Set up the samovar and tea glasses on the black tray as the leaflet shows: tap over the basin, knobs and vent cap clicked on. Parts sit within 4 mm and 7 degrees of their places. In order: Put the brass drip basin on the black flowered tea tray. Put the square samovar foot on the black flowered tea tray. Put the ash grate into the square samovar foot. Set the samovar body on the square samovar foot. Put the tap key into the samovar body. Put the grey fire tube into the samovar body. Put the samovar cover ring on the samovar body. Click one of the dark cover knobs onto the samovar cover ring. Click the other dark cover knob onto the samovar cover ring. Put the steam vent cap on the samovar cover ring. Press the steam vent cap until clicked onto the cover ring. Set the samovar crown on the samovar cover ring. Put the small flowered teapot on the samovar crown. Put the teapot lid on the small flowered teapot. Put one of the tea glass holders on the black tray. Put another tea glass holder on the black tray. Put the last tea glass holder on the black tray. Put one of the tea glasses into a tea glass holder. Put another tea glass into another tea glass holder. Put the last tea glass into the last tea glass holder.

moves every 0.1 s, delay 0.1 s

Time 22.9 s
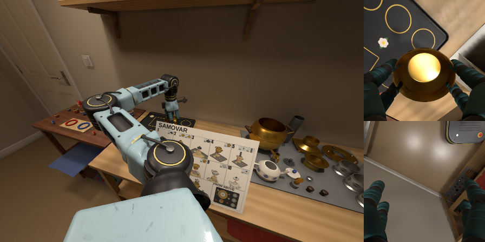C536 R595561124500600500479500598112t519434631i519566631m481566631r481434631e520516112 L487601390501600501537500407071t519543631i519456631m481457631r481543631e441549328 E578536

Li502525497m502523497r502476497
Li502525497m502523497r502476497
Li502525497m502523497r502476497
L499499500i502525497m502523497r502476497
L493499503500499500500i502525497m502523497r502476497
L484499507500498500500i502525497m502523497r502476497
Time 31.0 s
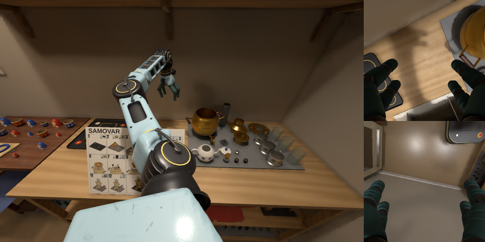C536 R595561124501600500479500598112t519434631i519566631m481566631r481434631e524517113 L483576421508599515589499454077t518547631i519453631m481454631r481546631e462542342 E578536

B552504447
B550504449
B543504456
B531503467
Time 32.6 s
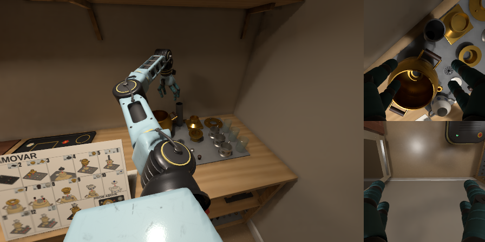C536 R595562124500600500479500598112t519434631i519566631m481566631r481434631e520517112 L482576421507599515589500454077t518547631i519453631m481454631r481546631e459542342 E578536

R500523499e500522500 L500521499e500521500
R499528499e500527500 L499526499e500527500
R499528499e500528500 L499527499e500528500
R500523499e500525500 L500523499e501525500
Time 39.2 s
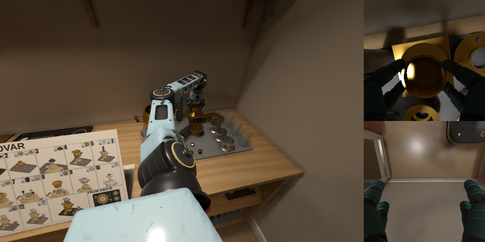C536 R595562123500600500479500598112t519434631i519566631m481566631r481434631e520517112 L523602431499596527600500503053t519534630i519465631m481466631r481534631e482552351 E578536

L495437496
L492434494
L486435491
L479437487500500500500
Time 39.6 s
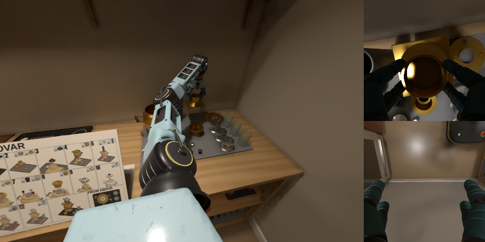C536 R595562123500600500479500598112t519434631i519566631m481566631r481434631e520517112 L521579431499596527600500503053t519534630i519465631m481466631r481534631e487554352 E578536

L469444482
L459452478500501500500
L450464474500501501500e449487491
L444475470500502501500e432484483
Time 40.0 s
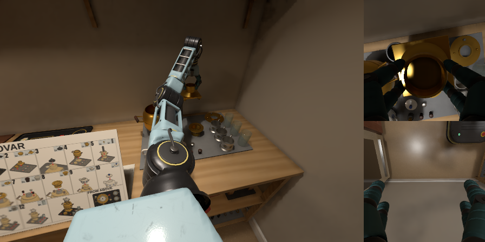C536 R595562123500600500479500598112t519434631i519566631m481566631r481434631e519517112 L511561425500596528600499502053t519534630i519465631m481466631r481534631e487551352 E578536

L441484466499504501500e425482474
L440490464498505500500e429480468
L441493464498505500500e436479463
L443496465498504500500e443478458
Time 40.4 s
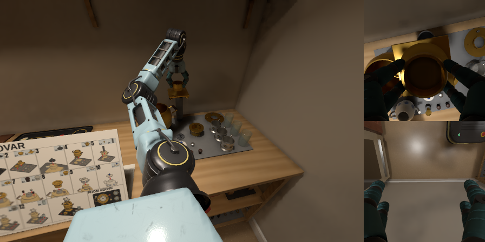C536 R595562123500600500479500598112t519434631i519566631m481566631r481434631e520517112 L492556415500596528600500498053t519534630i519465631m481466631r481534631e464545345 E578536

L450501470498503500500e454480459
L460505476498502500500e466483464
L476505484e480489477
L489502491e490494487
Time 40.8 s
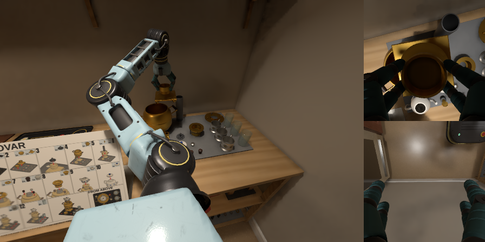C536 R595561124500600500479500598112t519434631i519566631m481566631r481434631e520516112 L476557407501596527600501495053t519534630i519465631m481466631r481534631e447539332 E578536

hold
L499498498
hold
hold
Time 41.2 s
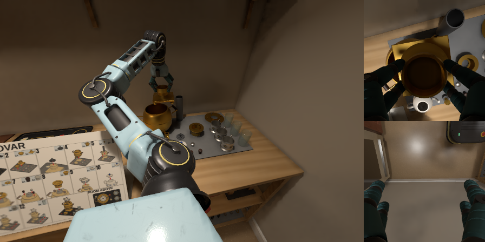C536 R595562124500600500479500598112t519434631i519566631m481566631r481434631e520517112 L474558405501597526600500495053t519534630i519465631m481466631r481534631e444538328 E578536

hold
hold
L501497498
hold
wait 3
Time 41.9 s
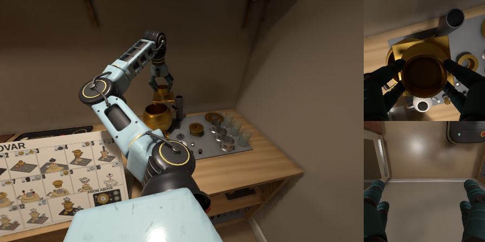C536 R595562124500600500479500598112t519434631i519566631m481566631r481434631e520517112 L474558405501597526600500495053t519534630i519465631m481466631r481534631e444538328 E578536

Li501523495m501524494r501477495 B495500501
Li501523495m501524494r501477495 B487501503
Li501523494m501524493r501477494 B478501505
Li501523494m501524493r501477494 B469501507
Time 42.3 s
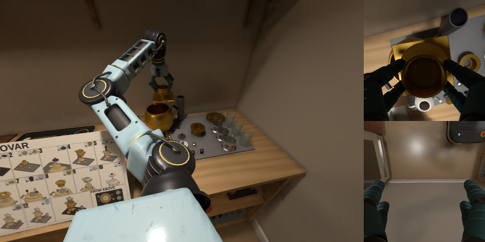C536 R594562124499600500479500598112t519434631i519566631m481566631r481434631e520516112 L474558405500597526600501494053t519534630i519465631m481466631r481534631e444538329 E578536

Li501523495m501524494r501477495 B461501510
Li501523494m501524494r501477494 B454502512
Li501523494m501524494r501477494 B447502513
L500497498i501523494m501524494r501477494 B442502513
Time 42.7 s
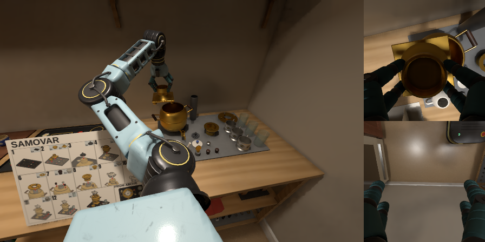C536 R594562124500600500479500598112t519434631i519566631m481566631r481434631e519517112 L474558405501597526600501495052t519534630i519465631m481466631r481534631e444538328 E578536

Li501523494m501524494r501477494 B438502515
Li501523494m501524494r501477494 B435502516
Li501523494m501524494r501477494 B432502516
Li502523494m501524494r501477494 B432502516
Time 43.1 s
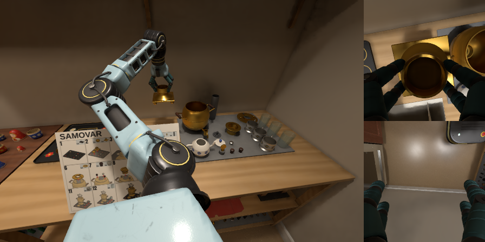C536 R595562124500600500479500598112t519434631i519566631m481566631r481434631e520517112 L474558405501597526600501495052t519534630i519465631m481466631r481534631e444538328 E578536

Li502523494m502524494r502477494 B433502516
Li502523494m502524494r502477494 B435502516
Li502523494m502524494r502477494 B439502515
Li502523494m502524494r502477494 B444501514
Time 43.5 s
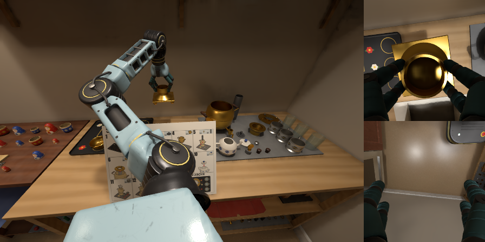C536 R595562124500600500479500598112t519434631i519566631m481566631r481434631e523517113 L475558405501597526600500494052t519534630i519465631m481466631r481534631e449538329 E578536

Li502523494m502524494r502477494 B449501512
Li502523494m502524494r502477494 B455502510
Li502523494m502524494r502477494 B462502509
R502501500 Li502523494m502524494r502477494 B471501507
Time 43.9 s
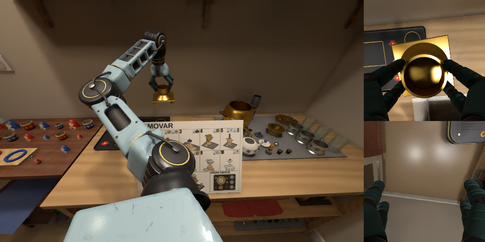C536 R595562124500600500479500598112t519434631i519566631m481566631r481434631e521517112 L475558405501597526600500494052t519534630i519465631m481466631r481534631e445538329 E578536

Li502523494m502524494r502477494 B480501505
Li502523494m502524494r502477494 B489501503
Li502523494m502524494r502477494
Li502523494m502524494r502477494
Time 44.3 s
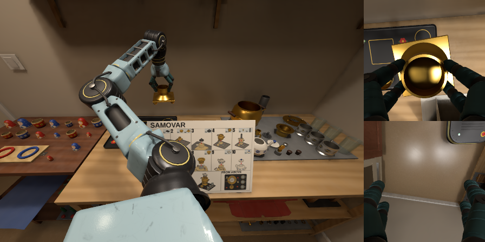C536 R595562124500600500479500598112t519434631i519566631m481566631r481434631e521517112 L475558405501597526600500494052t519534630i519465631m481466631r481534631e446538329 E578536

Li502523495m502524494r502477495
Li502523495m502524494r502477495
Li502523494m502524494r502477494
Li502523494m502524494r502477494
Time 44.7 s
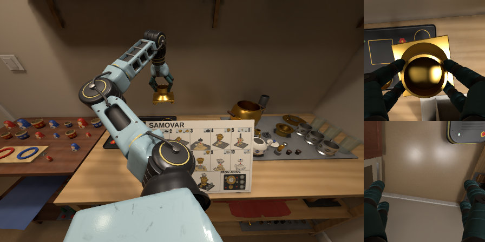C536 R595562124500600500479500598112t519434631i519566631m481566631r481434631e520517112 L475558405501597526600501495052t519534630i519465631m481466631r481534631e444538328 E578536

Li502523495m502524494r502477494
Li502523495m502524494r502477494
Li502523495m502524494r502477495
Lt499485497i502523494m502524494r502477494
Li502523494m502524494r502477494
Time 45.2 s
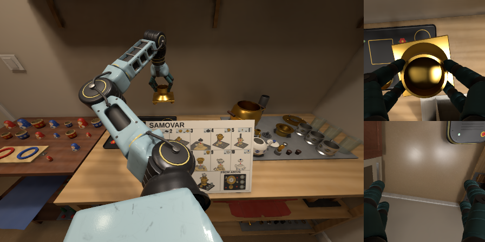C536 R595562124500600500479500598112t519434631i519566631m481566631r481434631e520517112 L475558405501597526600500495053t519534630i519466631m481466631r481534631e444538328 E578536

Li502523495m502524494r502477494
L499498498i502523495m502524494r502477495
L492500500i502523495m502524494r502477495
L483503502500501500500i502523495m502524494r502477495
L471513504500502500500i502523495m502524494r502477494
L462525505500502500500i502523495m502524494r502477494
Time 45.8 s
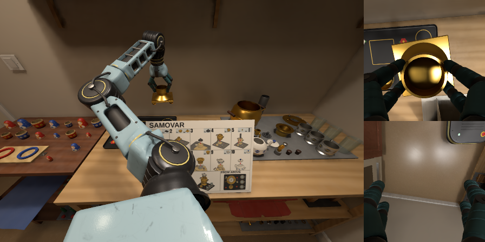C536 R595562124500600500479500598112t519434631i519566631m481566631r481434631e520517112 L472559406501597526600501494053t518534630i519466631m481466631r481534631e444538328 E578536

L455535506500502500500i502523495m502524494r502477494
L452540507500503500500i502523495m502524494r502477495
L451542507500503501500i502523495m502524494r502477495
L452543507500503501500i502523495m502524494r502477495
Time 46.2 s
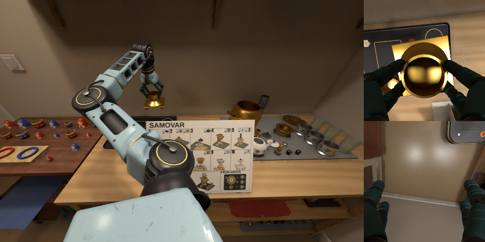C536 R595562124500600500479500598112t519434631i519566631m481566631r481434631e520517112 L460568408502597526600500492053t518534630i519466631m481466631r481534631e440543324 E578536

L452543507500502501500i502523495m502524494r502477495e494521496
L453543507500502501500i502523495m502524494r502477494
L453544507500502501500i502523495m502524494r502477494
L454545506500502501500i502523495m502524494r502477494
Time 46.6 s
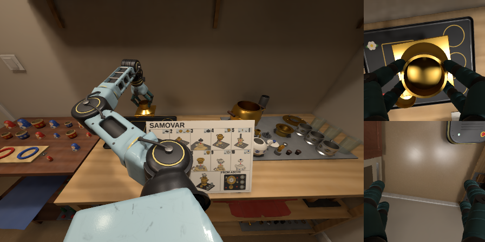C536 R595562124500600500479500598112t519434631i519566631m481566631r481434631e520517112 L442586411503597525599500488053t518534630i519466631m481466631r481534631e437550323 E578536

L457544506500502501500i502523495m502524494r502477495
L461543505500502501500i502523495m502524494r502477495
L469537503500502501500i502523495m502524494r502477495
L479530502i502523494m502524494r502477494
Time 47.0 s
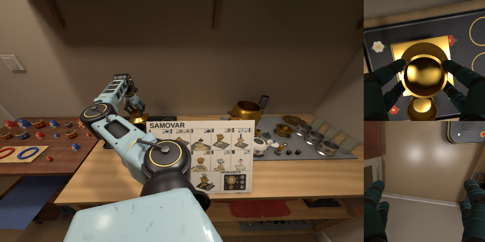C536 R595562124500600500479500598112t519434631i519566631m481566631r481434631e520517112 L427603414503597524599500485053t518534630i519466631m481466631r481534631e439556325 E578536

L489518500i502523494m502524494r502477494
L496507500i502523495m502524494r502477494
Li502523495m502524494r502477494
Li502523495m502524494r502477494
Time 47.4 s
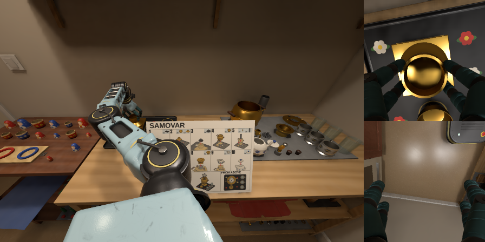C536 R595562124500600500479500598112t519434631i519566631m481566631r481434631e520517112 L421612414503597524599501484053t518534630i519466631m481466631r481534631e441559327 E578536

Li502523495m502524494r502477495
Li502523495m502524494r502477495
Li502523495m502524494r502477494
Li502523495m502524494r502477494
L501497499i502523495m502524494r502477494
Li502523495m502524494r502477495
Li502523495m502524494r502477495
Li502523495m502524494r502477494
Li502523495m502524494r502477494
Li502523495m502524494r502477494
Li502523495m502524494r502477494
L501498499i502523495m502524494r502477494
L501501499i502523495m502524494r502477494
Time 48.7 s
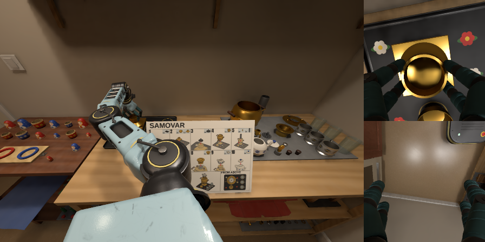C536 R595562124500600500479500598112t519434631i519566631m481566631r481434631e520517112 L421612415503597524599501484053t518534630i519466631m481466631r481534631e441559328 E578536

L501504499500500499500i502523495m502524494r502477494
L501505498i502523495m502524494r502477494
L501505498i502523495m502524494r502477494
Li502523495m502524494r502477494
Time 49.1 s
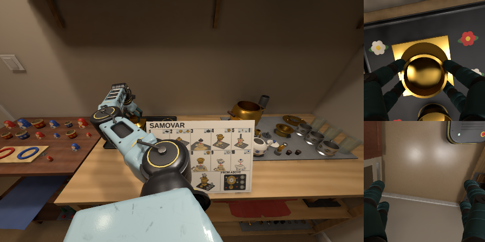C536 R595562124500600500479500598112t519434631i519566631m481566631r481434631e520517112 L421614415504597524599500484053t518534630i519466631m481466631r481534631e441560328 E578536

Li502523495m502524494r502477494
Li502523495m502524494r502477494
Li502523495m502524494r502477494
L500497499i502523495m502524494r502477494
Li502523495m502524494r502477494
Li502523495m502524494r502477494
L501498499t500488498i502518496m502520496r502481496
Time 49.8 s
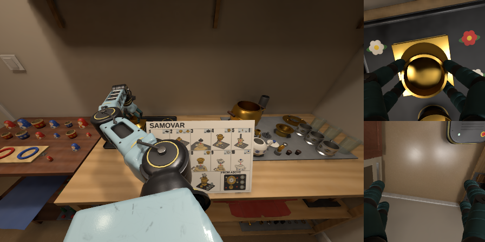C536 R595562124500600500479500598112t519434631i519566631m481566631r481434631e520517112 L421615415504597524599500484053t518534630i519466631m481466631r481534631e442561328 E578536

Lt500495500i501507499m501508499r501493499
Lt500501500i500499500m500499500r500501500
Lt500503500i500497500m500497500r500503500
Lt500505500i500496500m500496500r500505500
Lt500512500i500488500m500488500r500513500
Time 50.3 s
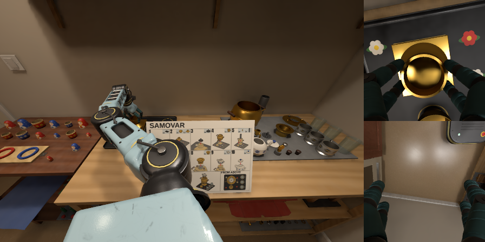C536 R595562124500600500479500598112t519434631i519566631m481566631r481434631e520517112 L421615415504597524599500484056t519536631i519464631m481464631r481535631e442561329 E578536

Lr500511500
L500500499t500507500i500493500m500492500r500508500
Lm500497500
hold
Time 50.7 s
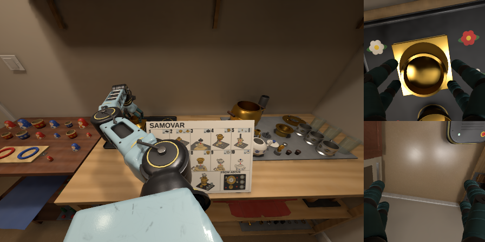C536 R595562124500600500479500598112t519434631i519566631m481566631r481434631e520517112 L421614415504597524599500484078t519547631i519453631m481454631r481546631e441561329 E578536

L500498499
L500491500
L501482500
L504476499500497500500
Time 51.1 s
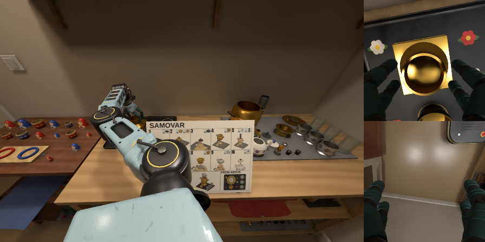C536 R595562124500600500479500598112t519434631i519566631m481566631r481434631e520517112 L421613415504597524599500484078t519547631i519453631m481453631r481547631e441560328 E578536

L510475499501492500500e494492495
L524479499502488500500e490495489
Re500503500 L538484499502485500500t500494500i500504500m500504500r500495500e490498487
L548486498502484500500t500487500i500512500m500512500r500488500
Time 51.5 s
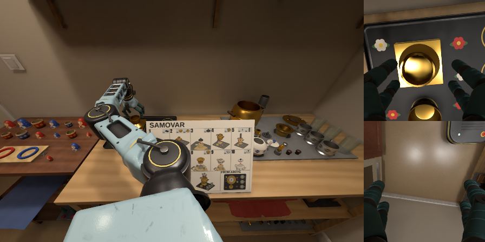C536 R595561124500600500479500598112t519434631i519566631m481566631r481434631e520516113 L426605415501597525600500494078t519547631i519453631m481453631r481547631e440557327 E578536

L551487498502484500500t500487500
L545493498502485499500t500488500i500512500m500512500r500488500
L535499499502486499500t500488500i500512500m500512500r500488500
L521502499502490499500t500488500i500512500m500512500r500488500
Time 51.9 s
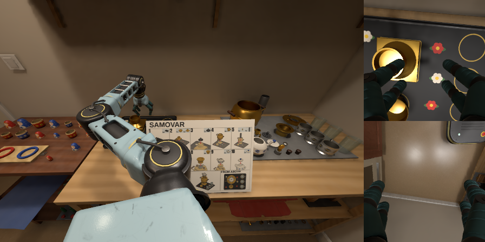C536 R595561124500600500479500598112t519434631i519566631m481566631r481434631e520517113 L442601414496596528599501513051t519533631i519465631m481465631r481535631e437555324 E578536

Lt500495500i500512500m500512500r500489500
Lt500495500i500506500m500506500r500494500
Lt500499500i500502499m500502499r500498499
Lt500494499i500506498m500506498r500493498
